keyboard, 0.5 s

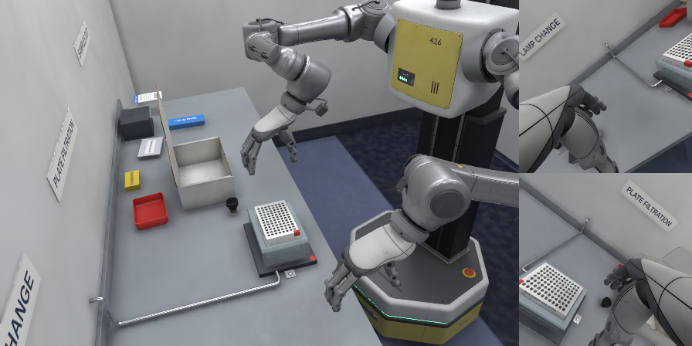R -20 587 858, -1 100 -1, -97 -1 -24, 96, tips 10 -5 134, 25 107 135, 6 107 135, -11 108 131. L 135 635 503, -1 100 0, 97 1 24, 104, tips 9 11 133, 25 -111 135, 6 -113 135, -11 -114 131. Base. Camera 769, -5 58 81, 100 9 0

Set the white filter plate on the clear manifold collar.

R> r1 w22
